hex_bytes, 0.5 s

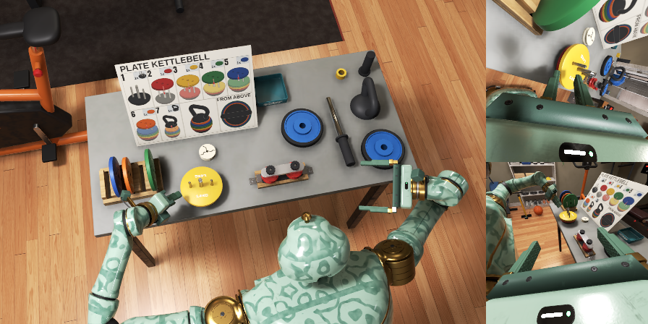R 322 1193 454, -95 29 15, 8 -24 97, 110. L -214 1365 477, 46 68 57, 61 -71 36, 28. Base. Camera 1462, 0 92 40, 100 0 0

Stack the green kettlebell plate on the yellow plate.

80080080080080080000090C8016D6A509ABB0BBE4800800800
